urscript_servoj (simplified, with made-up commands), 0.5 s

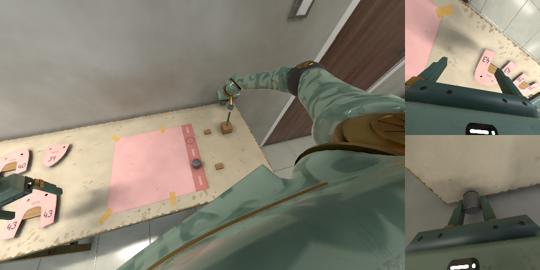R joints 75 53 -104 60 -118 39 -147, 592 -503 38, 46 -16 -88, 33 95 0, 35. L joints 66 60 -70 101 108 -105 72, 458 338 139, 0 0 -100, 0 100 0, 110. Torso joints 372. Base. Head -33 54. Camera 115 -40 599, 49 -32 -81, -55 -84 0
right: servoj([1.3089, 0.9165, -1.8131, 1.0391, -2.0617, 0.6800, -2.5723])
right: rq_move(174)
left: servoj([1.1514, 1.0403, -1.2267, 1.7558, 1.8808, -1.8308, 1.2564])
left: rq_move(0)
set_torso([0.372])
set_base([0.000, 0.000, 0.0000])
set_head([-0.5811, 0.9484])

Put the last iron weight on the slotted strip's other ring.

right: servoj([1.3830, 0.7052, -1.8475, 1.0626, -2.2559, 0.8504, -2.3357])
right: rq_move(201)
left: servoj([1.1507, 1.0411, -1.2263, 1.7561, 1.8804, -1.8297, 1.2554])
set_base([0.000, 0.000, 0.0001])
